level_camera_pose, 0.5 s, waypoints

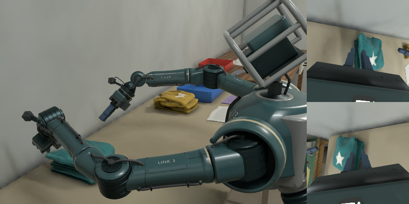R -198 523 1442, -67 70 -24, 10 41 91, 20. L -338 524 1168, -24 70 67, 63 -42 65, 20. Base. Camera 676, 0 30 95, 100 0 0
R451631611433570476510541591020 L415631542476570567563458565020 B500500500

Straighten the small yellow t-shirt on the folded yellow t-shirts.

L416631542 B500479500
